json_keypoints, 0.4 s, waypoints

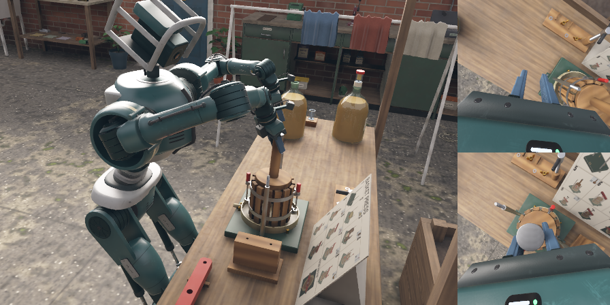R 402 169 312, 31 32 -89, 71 -71 0, 34. L 365 416 322, 35 19 -91, 34 -94 -7, 28. Base. Camera 575 -1041 913, -24 85 -46, 95 30 5
{"right": {"points": [364.0, 131.4, 419.4, 382.7, 188.4, 312.1, 420.7, 150.5, 312.0]}, "left": {"points": [322.7, 392.6, 432.0, 373.4, 393.4, 320.6, 357.2, 438.2, 323.8]}, "base": [0.0, 0.0, 0.000]}

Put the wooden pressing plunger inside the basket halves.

{"right": {"points": [365.4, 132.4, 334.5, 396.3, 176.8, 227.0, 410.4, 162.7, 227.0]}, "left": {"points": [322.6, 392.6, 432.1, 373.3, 393.4, 320.7, 357.0, 438.1, 323.9]}, "base": [-0.1, 0.1, 0.000]}
